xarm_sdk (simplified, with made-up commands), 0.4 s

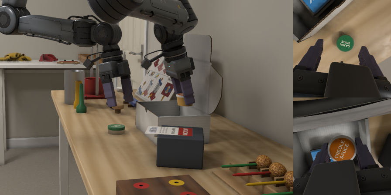R 479 -86 985, 29 0 -96, 0 -100 0, 54. L 308 20 962, 18 -16 -97, -75 -66 -3, 78. Base. Camera 29 -1175 1186, 29 94 -17, 96 -29 3
right.set_servo_cartesian([479.3, -85.5, 984.6, 179.9, -16.9, 0.2])
right.set_gripper_position(492)
left.set_servo_cartesian([307.9, 20.1, 962.4, -178.2, -13.6, -49.1])
left.set_gripper_position(703)
base.move(0.0, 0.0, 0.0)

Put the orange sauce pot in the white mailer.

right.set_servo_cartesian([495.4, -75.6, 984.9, 180.0, -17.1, 0.1])
right.set_gripper_position(480)
left.set_servo_cartesian([279.9, 31.4, 950.1, -180.0, -17.1, -39.6])
base.move(0.0, -0.3, 0.0)
